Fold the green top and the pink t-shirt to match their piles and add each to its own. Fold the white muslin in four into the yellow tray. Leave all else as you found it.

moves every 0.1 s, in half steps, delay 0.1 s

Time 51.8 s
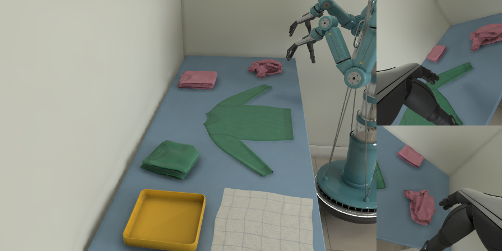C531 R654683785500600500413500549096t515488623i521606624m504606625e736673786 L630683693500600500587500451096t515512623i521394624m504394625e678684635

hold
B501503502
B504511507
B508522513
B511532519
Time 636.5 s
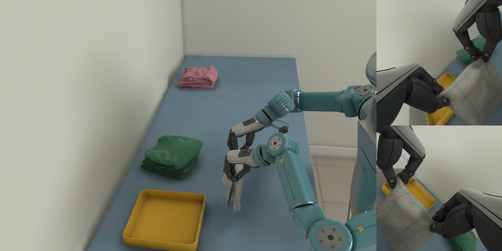C531 R531694514477597492403477498000t515536624i521549625m505547624e592681581 L525694483482597516590523462000t517464625i521451625m505459623e570677398

hold
hold
hold
hold
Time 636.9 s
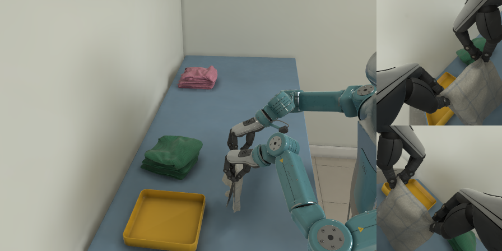C531 R531694514477597492403477498000t515536624i521549625m505547624e592681581 L525694483482597516590523462000t517464625i521451625m505459623e570677398

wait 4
B502499500
B511497500
B525493500
B538489500
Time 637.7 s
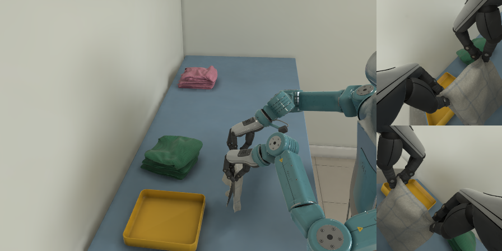C531 R528693515477597492403477498000t515536624i521549625m505547624e587681582 L522693484482597516590523462000t517464625i521451625m505459623e565677399

B543488500
B538489499
B526493499
hold
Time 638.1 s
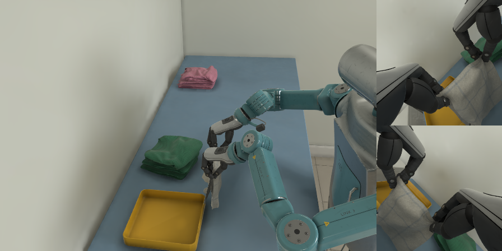C531 R509694520478597492403477498000t515536624i521549625m505547624e571681587 L503694490482597516590523462000t517464625i521451625m505459623e549677404

hold
hold
hold
hold
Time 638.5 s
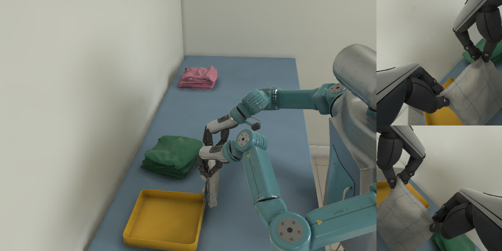C531 R510694520477597492403477498000t515536624i521549625m505547624e571681587 L504694490482597516590523462000t517464625i521451625m505459623e549677404

hold
hold
hold
hold
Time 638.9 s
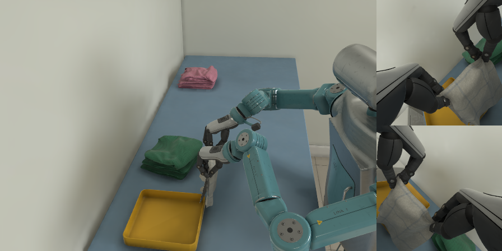C531 R510694520477597492403477498000t515536624i521549625m505547624e571681587 L504694490482597516590523462000t517464625i521451625m505459623e549677404

R492498494500500503500 L492500494500500503500
R482496488501500506500 L483498486501500506500
R474496481502500507500 L474496481502500507500
R468496479502500510500 L468496479502500510500
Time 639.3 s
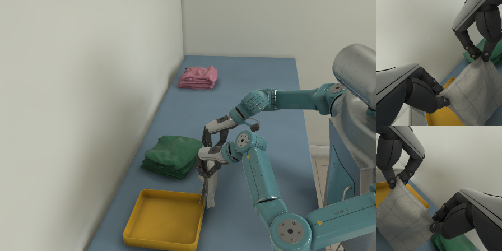C531 R507693519475596492403475498000t515536624i521549625m505547624e569682585 L502694488480596516589525462000t517464625i521451625m505459623e549677402

R462494477503500513500 L462496474501500511500
R456494475503500513500 L456496472503500513500
R450494473502500514500 L450496470503500515500
R447494473503500515500 L447496470503500515500
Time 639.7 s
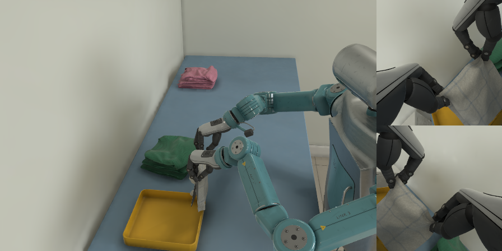C531 R497692513466594494406466498000t515536624i521549625m505547624e565683579 L491693482470594518586535463000t517464625i521451625m505459623e550678398

R446496475503500515500 L444496473503500515500
R444496478502500517500 L443496475503500515500
R442496479503500518500 L442498476502500517500
R443498482503498518500e484498475 L442498479502500517500e502500494
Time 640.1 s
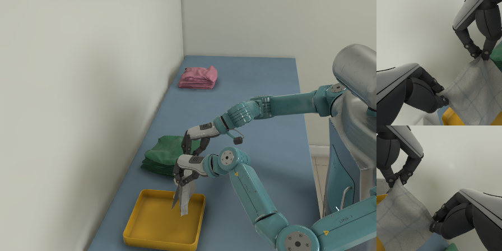C531 R487691509457590496410457497000t515536624i521549625m505547624e561684572 L481692477462590520582543463000t516462624i521450626m505462620e551679395

R441500484503498518500 L441500481503500518500m500502498e501500498
R440500485503500518500 L440500485503500518500
R440500488504500521500 L440502488505500519500
R441502491504500524500 L439502489505500522500
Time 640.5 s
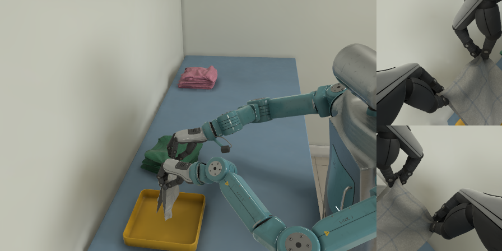C531 R472690505444583498417444495000t515536624i521549625m505546624e558684566 L466691473449583522575555465000t516462624i521450626m505462620e552680396

R441504494504500524500 L441504491506500525500
R440504495504500524500 L441506494504500527500
R441504496504500524500 L443504495504500524500
R444506499504500524500e493508474 L446506497505500522500
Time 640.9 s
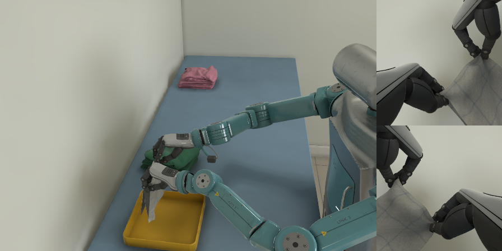C531 R459691503431573501427432493000t515536624i521549625m505546624e557686560 L453692472436572525564569466000t516462624i521450626m505462620e552684402

R452506500504500521500 L453504498504500521500
R459504500502500517500 L459506500503500518500
R466504501502500514500 L464502500503500515500
R473504501501500511500 L473504501502500510500
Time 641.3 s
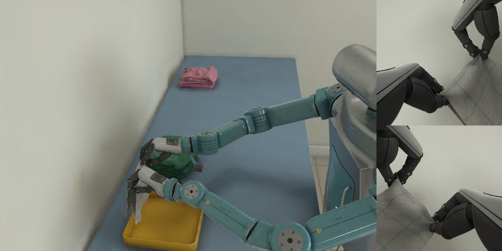C531 R450691503423564502436424491000t515536624i521549625m505546624e555688555 L444693472428564527556577468000t516462624i521449626m505462620e551687410

R486502502502500507500 L486504502501500506500
hold
hold
hold
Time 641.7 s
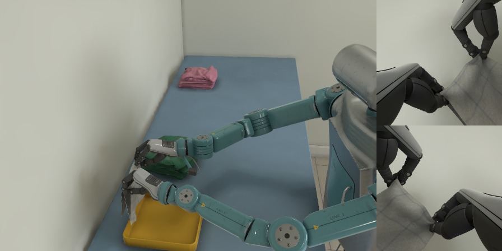C531 R448692503421561503439421491000t515536624i521549625m505546624e555688553 L442693472425561527553579468000t516462624i522449626m505462620e551687413

hold
hold
hold
L501500498
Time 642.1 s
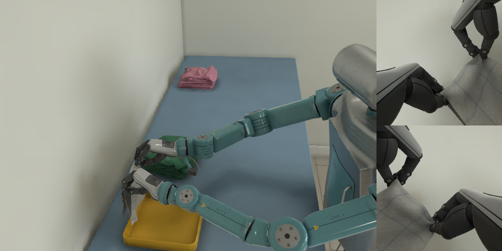C531 R448692504421561503439421491000t515536624i521549625m505546624e555688554 L442693472425561527553579468000t516462624i522449626m505462620e551687413

hold
hold
hold
hold
